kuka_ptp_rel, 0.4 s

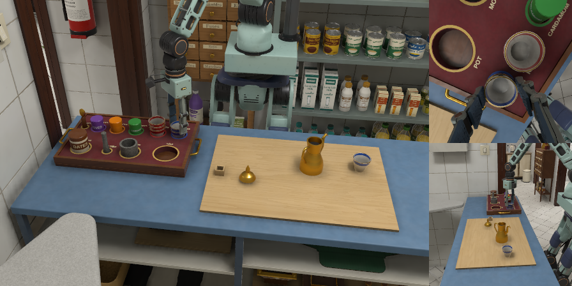R joints 17 33 -14 111 13 37 9, 434 -220 77, 1 -1 -100, -75 -66 0, 56. Torso joints 417. Base. Camera 1681 76 904, -81 -11 -58, -14 99 0

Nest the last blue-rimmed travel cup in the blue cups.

PTP_REL {A1 -0.34, A2 -0.80, A3 -0.24, A4 0.16, A5 -0.26, A6 0.61, A7 0.33}
GRIP(64.9)
